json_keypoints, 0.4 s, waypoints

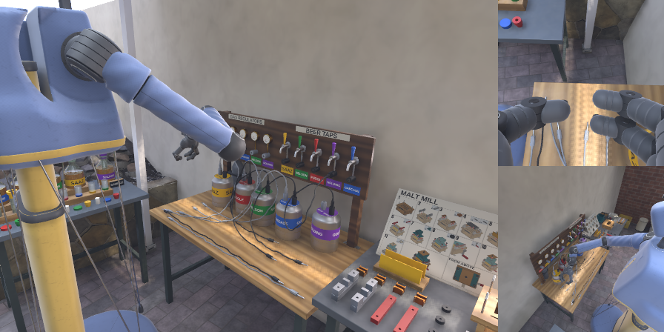R 607 232 318, -4 55 -83, 100 7 -1, 22, tips 0 -23 158, 15 22 160, -15 21 160. Base. Camera -210 -1355 845, 61 73 -31, 77 -63 2
{"arm": {"points": [612.2, 165.5, 417.9, 585.9, 230.2, 318.1, 628.0, 233.0, 317.7], "thumb": [0.0, -23.3, 158.4], "index": [15.2, 21.5, 160.2], "middle": [-15.2, 21.3, 159.9]}, "base": [0.0, 0.0, 0.000]}

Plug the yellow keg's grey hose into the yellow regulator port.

{"arm": {"points": [610.8, 201.3, 410.8, 568.1, 225.4, 299.3, 603.4, 247.4, 298.4], "thumb": [0.0, -24.0, 159.2], "index": [15.2, 21.1, 159.9]}, "base": [0.0, 0.1, 0.000]}
